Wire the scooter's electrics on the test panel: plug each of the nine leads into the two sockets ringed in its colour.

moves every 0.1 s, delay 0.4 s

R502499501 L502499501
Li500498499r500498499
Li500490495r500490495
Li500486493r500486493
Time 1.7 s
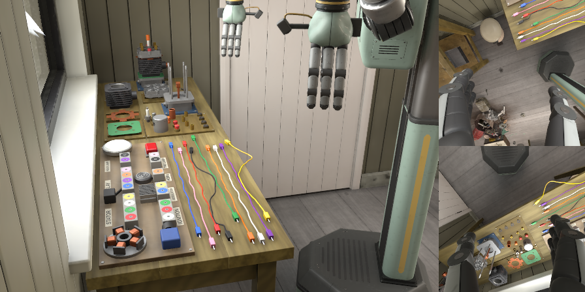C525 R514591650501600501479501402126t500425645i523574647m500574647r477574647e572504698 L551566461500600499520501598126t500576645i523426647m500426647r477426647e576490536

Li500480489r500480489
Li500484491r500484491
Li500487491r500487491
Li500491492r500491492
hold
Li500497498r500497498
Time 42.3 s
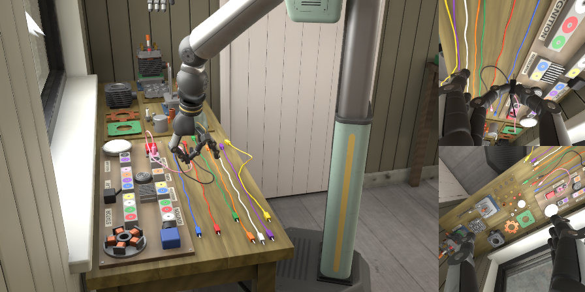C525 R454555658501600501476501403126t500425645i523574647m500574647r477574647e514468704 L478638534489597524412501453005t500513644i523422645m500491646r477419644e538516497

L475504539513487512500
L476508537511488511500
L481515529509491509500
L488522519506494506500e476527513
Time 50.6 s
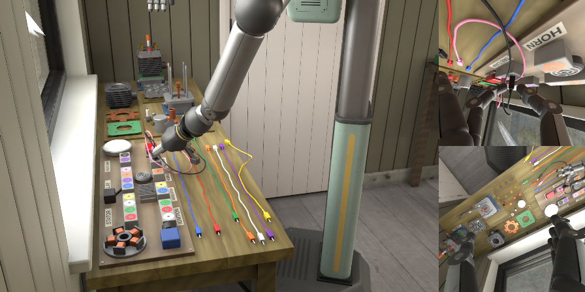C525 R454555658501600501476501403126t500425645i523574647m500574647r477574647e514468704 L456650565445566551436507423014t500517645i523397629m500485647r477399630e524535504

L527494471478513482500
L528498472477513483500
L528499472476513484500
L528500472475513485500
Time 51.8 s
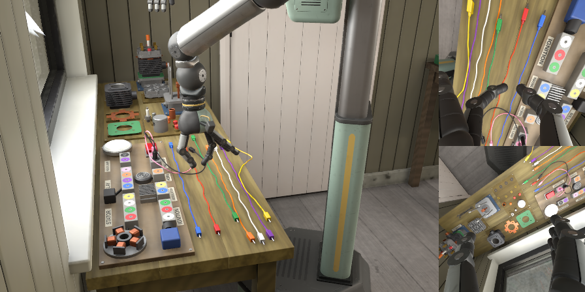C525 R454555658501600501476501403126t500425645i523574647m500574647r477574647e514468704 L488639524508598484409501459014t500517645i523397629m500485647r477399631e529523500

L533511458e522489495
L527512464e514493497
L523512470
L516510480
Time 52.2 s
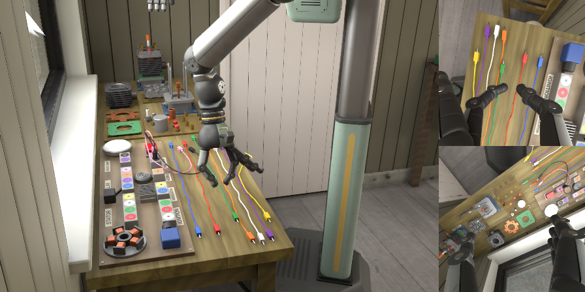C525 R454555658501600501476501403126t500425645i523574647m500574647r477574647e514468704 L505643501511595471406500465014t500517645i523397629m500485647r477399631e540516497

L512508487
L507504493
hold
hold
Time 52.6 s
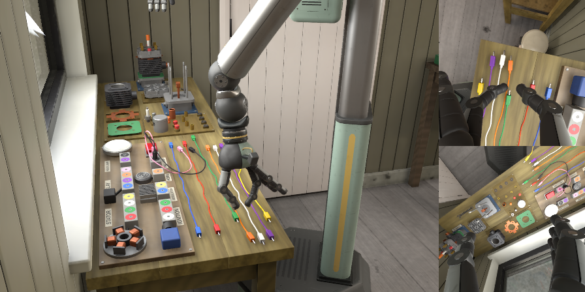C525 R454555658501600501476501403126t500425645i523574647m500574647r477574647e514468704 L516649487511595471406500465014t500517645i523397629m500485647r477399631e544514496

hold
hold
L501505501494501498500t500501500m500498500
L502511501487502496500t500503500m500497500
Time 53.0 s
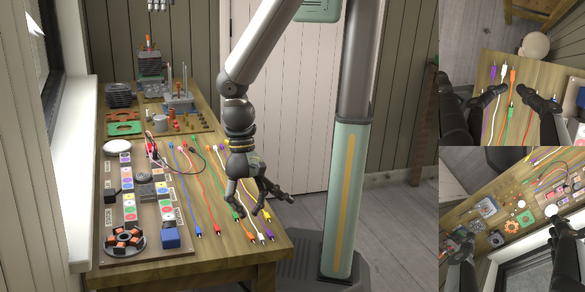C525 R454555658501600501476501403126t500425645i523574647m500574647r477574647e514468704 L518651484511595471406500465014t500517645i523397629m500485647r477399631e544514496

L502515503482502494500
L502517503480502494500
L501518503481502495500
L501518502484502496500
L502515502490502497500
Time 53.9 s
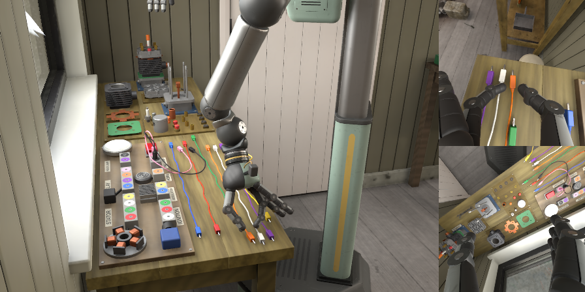C525 R454555658501600501476501403126t500425645i523574647m500574647r477574647e514468704 L519661484518577439405498470020t500520645i523397629m500482647r477399631e523535504

L501505498
hold
hold
hold
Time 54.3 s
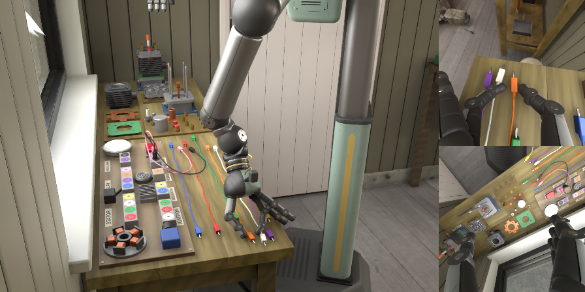C525 R454555658500600501476501403126t500425645i523574647m500574647r477574647e514467704 L520664482518575437404499471020t500520645i523397629m500482647r477399631e521538506

hold
L501503501t500499500m500501500r500498498
L501501501t500495500m500504500
hold
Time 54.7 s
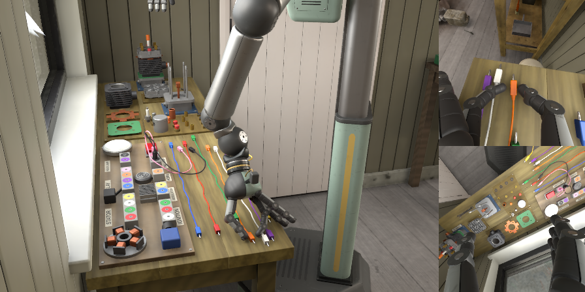C525 R454555659501600501476501403126t500425645i523574647m500574647r477574647e514468704 L520664481518575436404498471019t500519645i523397629m500482646r477399631e521539506

Lm500504500
Lt500495500m500504500
Lt500495500m500504500
Lt500494498i500501501m500508498r500498498
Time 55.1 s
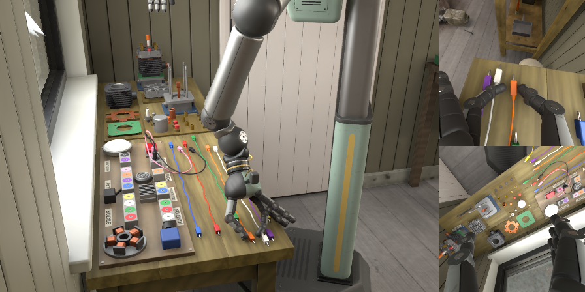C525 R454555658501600501476501403126t500425645i523574647m500574647r477574647e514468704 L520664481518575436404498471019t500519645i523397629m500483646r477400631e521538506

Lt500483493i500504503m500522489r500501501
L502500501t500474486i500507506m500534479r500504503
L500491501t500473485i500507506m500534477r500507505
L496478501501500500500t500474486i500506505r500508506
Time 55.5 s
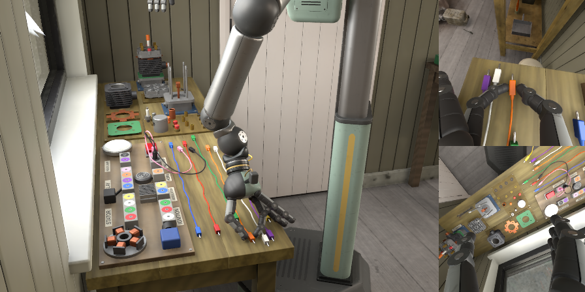C525 R454555658501600501476501403126t500425645i523574647m500574647r477574647e514468704 L519664481518575436404498471011t500516645i523397629m500487646r477400631e521538506

L491465505506500502500t500480490i500506505m500528484r500506505
L487458512511500503500t500486494i500507505m500520490r500507504
L481461522516500505500t500488495i500506504m500518491r500507504
L476469532520500506500t500485494m500522489r500506504
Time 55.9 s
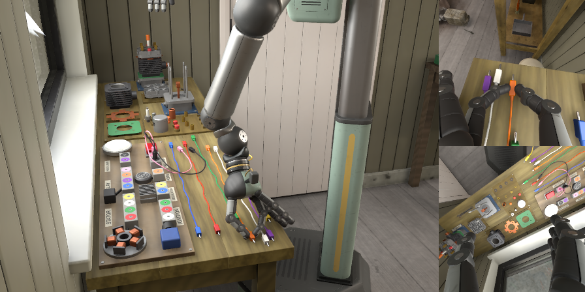C525 R454555658501600501476501403126t500425645i523574647m500574647r477574647e514468704 L519663481518575437404498471005t500513644i523402633m500490645r477403634e522537505

L474477537522500506500t500482492m500526486r500507504
L473483539524500507500t500480490m500529483r500507504
L472488539525499507500t500477488m500532480r500503502e517492496
L472490538526497508500t500475487m500535477r500502501
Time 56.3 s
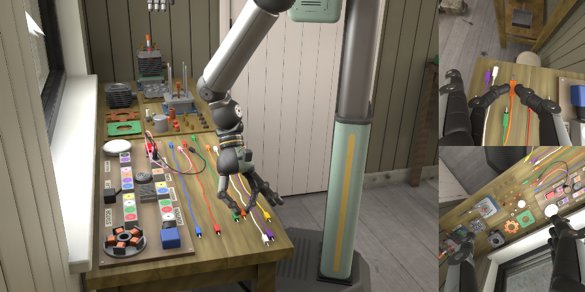C525 R454555658501600501476501403126t500425645i523574647m500574647r477574647e514467704 L513648486515585449405499470006t500513644i523411640m500490646r477412640e534522499

L472492536525494509500
L472494534525491509500r500500499
L471496533525488510500t500476487r500500499
L470497532524486511500r500501500
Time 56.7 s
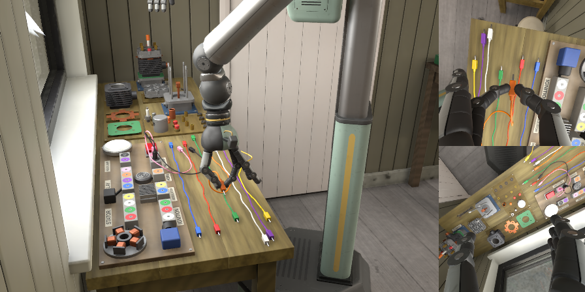C525 R454555658501600501476501403126t500425645i523574647m500574647r477574647e514468704 L501640503506598481405500469005t500513644i523415643m500490645r477418644e543515496

L470498532523485512500r500503501
L470499531521484512500
L470500532520484513500
L469502533518484514500
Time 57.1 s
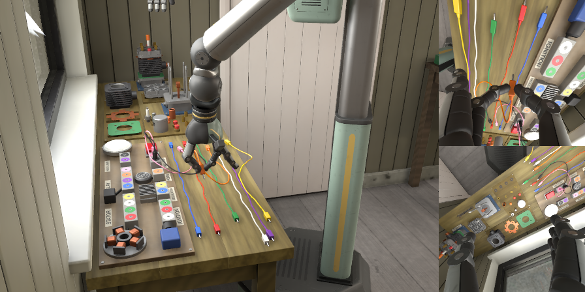C525 R454555658501600501476501403126t500425645i523574647m500574647r477574647e514468704 L488638519493598517410501457005t500513644i523415643m500490645r477419644e546514496

L469504533515485513500
L470507532513487512500
L476514525510490510500
L483522518507493507500
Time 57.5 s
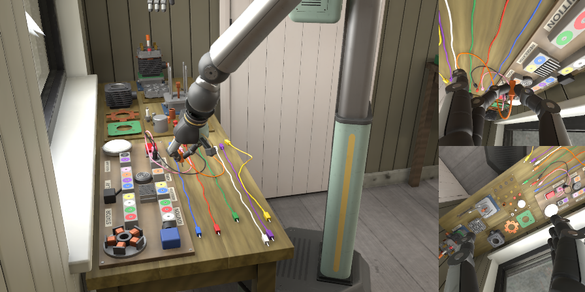C525 R454555658501600501476501403126t500425645i523574647m500574647r477574647e514468704 L474638533469585542421502438005t500513644i523415643m500490645r477422644e545516496

L492524510
L499520504t500478489m500533479r500501501
L502511501500499501500t500481490m500530482
Lt500487494i500497498m500522489r500503502
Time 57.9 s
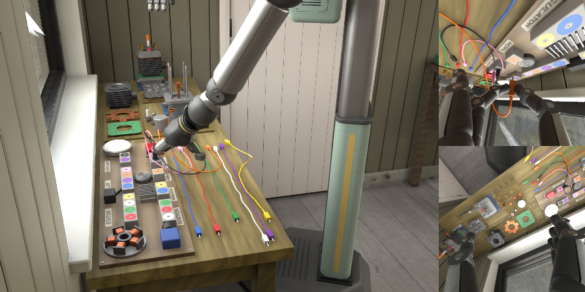C525 R454555658501600501476501403126t500425645i523574647m500574647r477574647e514468704 L459642547446568550434503425005t500513644i523415643m500490645r477422645e531526500

Lt500490496m500517492
L501499501r500501500
L501500501i500496498
L500502501
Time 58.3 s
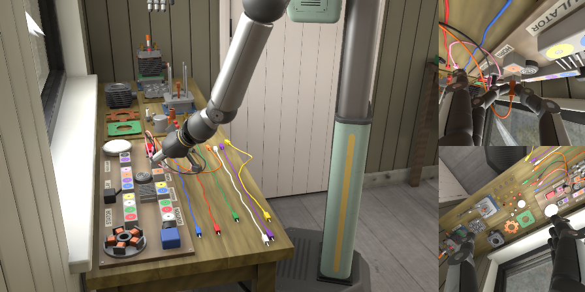C525 R454555658501600501476501403126t500425645i523574647m500574647r477574647e514468704 L457649548444566550436503423005t500513644i523415643m500490645r477422645e526530502

L500504501
L501504502
L501503501
L501503500
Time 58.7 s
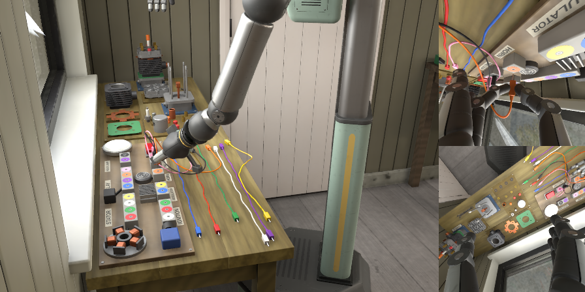C525 R454555658501600501476501403126t500425645i523574647m500574647r477574647e514468704 L458649548443566550436503423006t500514645i523415643m500490646r477424646e526530502

L501504501
L501505501
L501505501
Lt500486494i500501500m500521489r500499500
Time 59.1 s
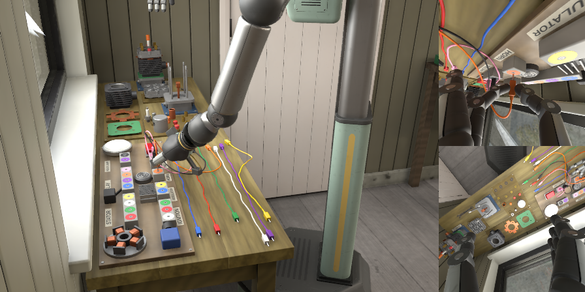C525 R454555658501600501476501403126t500425645i523574647m500574647r477574647e514468704 L457651549444566550436503423006t500514645i523412641m500490646r477424646e525532503

Lt500483493m500524487
L501503500t500481491i500501501m500528484
Lt500479489i500504502m500531481
Lt500475487m500536477
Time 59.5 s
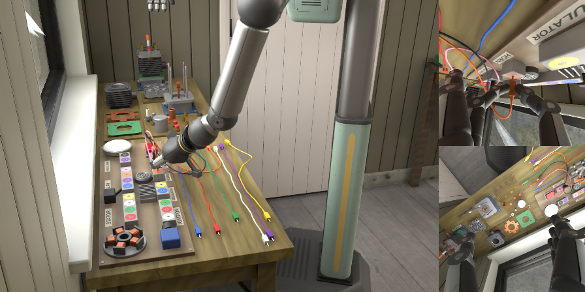C525 R454555658500600501476501403126t500425645i523574647m500574647r477574647e514468704 L457653549443565550436503423006t500514645i523412641m500490646r477424646e524534504

L501504501i500501500
L501505501t500476487i500502501
L501504501i500503501m500536476
hold
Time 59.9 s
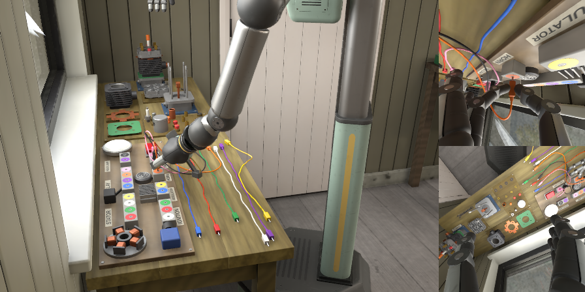C525 R454555658501600501476501403126t500425645i523574647m500574647r477574647e514468704 L457653549443565550436503423005t500513644i523413641m500490645r477423645e523534504

hold
L501505501i500503501
L501508501
L501510501
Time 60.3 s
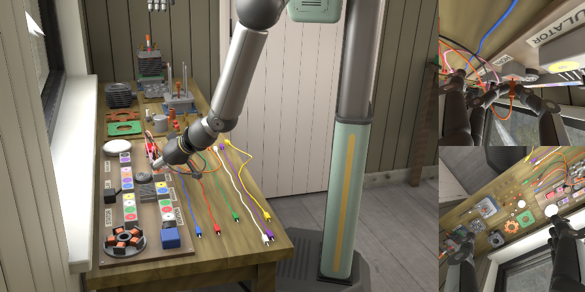C525 R454555658501600501476501403126t500425645i523574647m500574647r477574647e514468704 L457654549443565550436503423005t500513644i523417643m500490645r477423645e523534504

L501512501t500476487m500535478
L501514501
L500513501
L501512501
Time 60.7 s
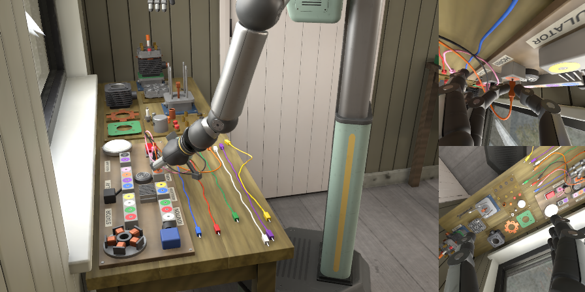C525 R455555658500600501476501403126t500425645i523574647m500574647r477574647e514468704 L457654549443565550436503423005t500512644i523421644m500490645r477423645e523535505

hold
hold
hold
L502505501
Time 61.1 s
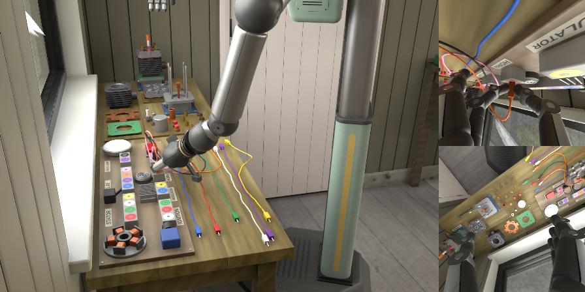C525 R455555658500600501476501403126t500425645i523574647m500574647r477574647e514468703 L457656549442564550436503423005t500511643i523422645m500489645r477423645e522537506

L502499501
L502498501
L502497501
hold
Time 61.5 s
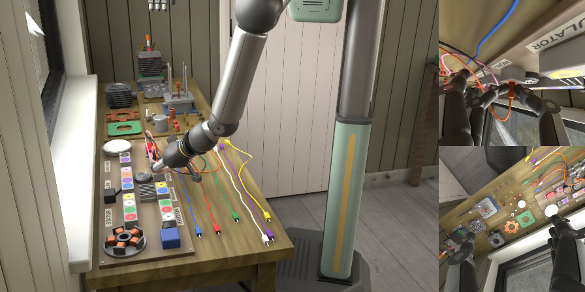C525 R455555658500600501476501403126t500425645i523574647m500574647r477574647e514468703 L457656549442564550436503423005t500511643i523422645m500489645r477423645e521537506

Lt500479489i500501501m500533480
Lt500484493i500503501m500525487r500502501
Lt500488495m500519492
Lt500490496i500501501m500516493r500501500
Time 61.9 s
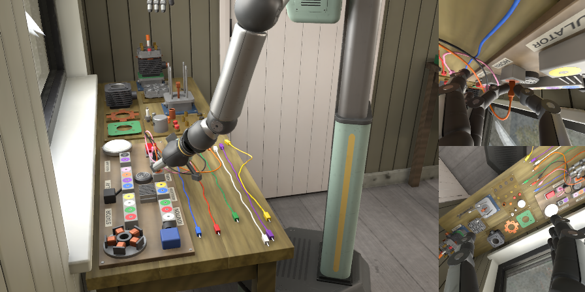C525 R454555658501600501476501403126t500425645i523574647m500574647r477574647e514468704 L457655549444566550436503423005t500512643i523422645m500489645r477423645e523535505

Lt500496498i500498500m500506498r500499500
L501499500t500500499i500498499m500500499
L502498500
L504495498t500500499m500500499
L509489493
L514482487499501499500
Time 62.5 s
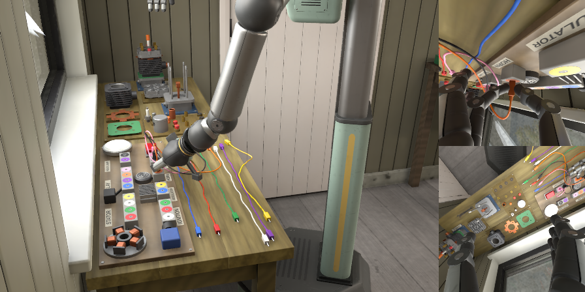C525 R454555658501600501476501403126t500425645i523574647m500574647r477574647e515468704 L457655549444566550436503423007t500513644i523423646m500488646r477423646e523535505

L516475479495503496500t500501500i500494497r500494497
L516471475491507491500t500502501i500485492m500499501r500488493
L517473475487511487500i500485492m500498501r500487492
L517477477484513484500t500502501i500483489r500483489
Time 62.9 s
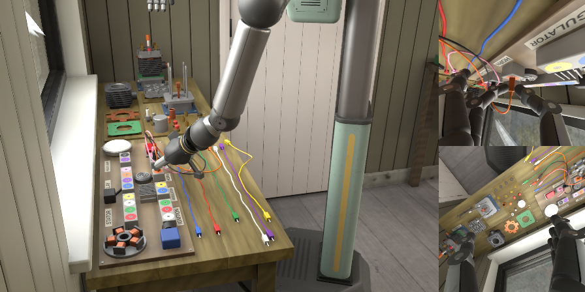C525 R454555658501600501476501403126t500425645i523574647m500574647r477574647e515468704 L459652546444566550436503423008t500514643i523422645m500487645r477423646e525533503

L521485481480514483500t500502501i500488491r500487491
L526494485477516482500i500491493r500489491
L530500488475517483500i500494496r500494495
L532502489474517484500
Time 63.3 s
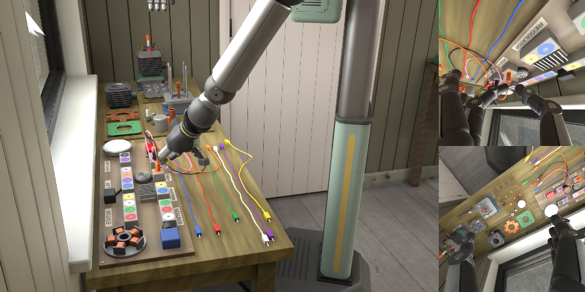C525 R455555658501600501476501403126t500425645i523574647m500574647r477574647e514468704 L467641536459580544428502431011t500515644i523409638m500487646r477412640e538521498

L533503489474516486500
L534504489473516488500
L537505489473515490500i500499499
L540505487475514492500i500498498
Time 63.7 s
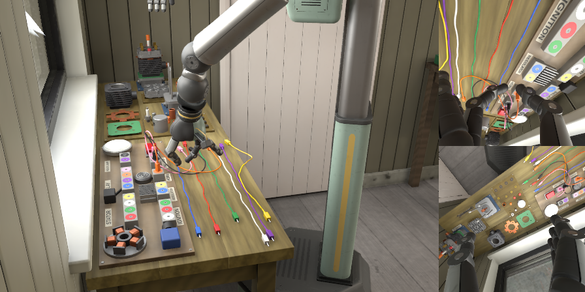C525 R454555658501600501476501403126t500425645i523574647m500574647r477574647e514468704 L478639529489597520414501449012t500516645i523398629m500486646r477401633e540517497

L546506484482510494500
L553508480490506497500
L555509478
L552510480
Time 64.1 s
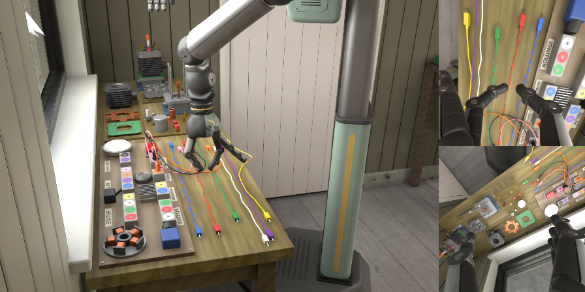C525 R454555658501600501476501403126t500425645i523574647m500574647r477574647e514468704 L493641522505598483405500470013t500516645i523399631m500486646r477398630e533520499

L544512483
L536512486
L526510490
L519508493
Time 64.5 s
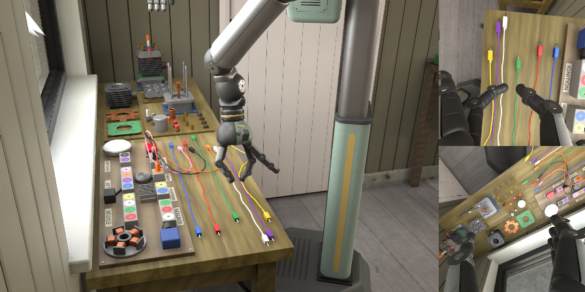C525 R454555658501600501476501403126t500425645i523574647m500574647r477574647e514468704 L515645513507595470403500478013t500516645i523399631m500486646r477398630e538518498

L512505496
hold
hold
hold
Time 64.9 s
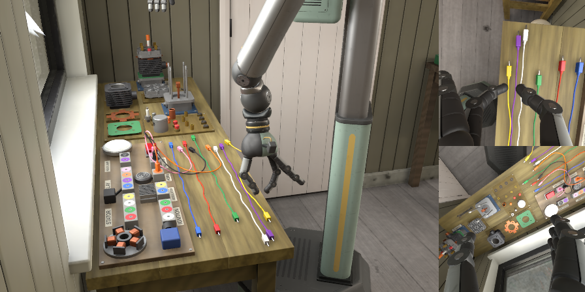C525 R454555658501600501476501403126t500425645i523574647m500574647r477574647e514468704 L529650508507595470403500477013t500516645i523399631m500486646r477398630e543514496

hold
hold
L501505498493500499500t500503500m500496500
L502512495486500497500
L502517495481500496500t500503500
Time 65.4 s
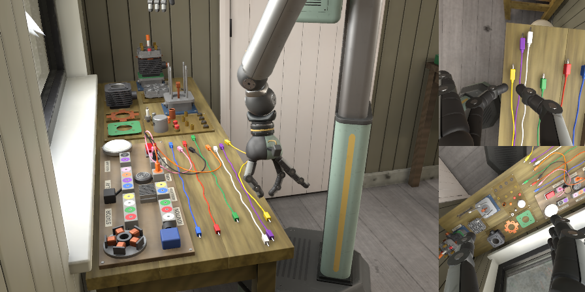C525 R454555658501600501476501403126t500425645i523574647m500574647r477574647e514468704 L531651507507595470403500477013t500516645i523399631m500486646r477398630e544514496

L502519495479500496500
L501521496480500497500
L501520498484500497500e460550531
L501517501490500498500
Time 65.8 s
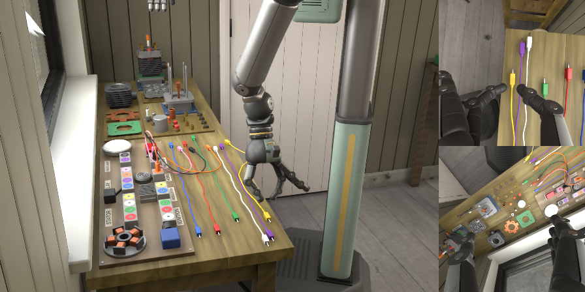C525 R455555658500600501476501403126t500425645i523574647m500574647r477574647e514468704 L531654505510590458403500478018t500518645i523399631m500483646r477398630e538520498

L501513501
L503507500499500500500
Lm500500501
Lt500498500i500499499m500503500
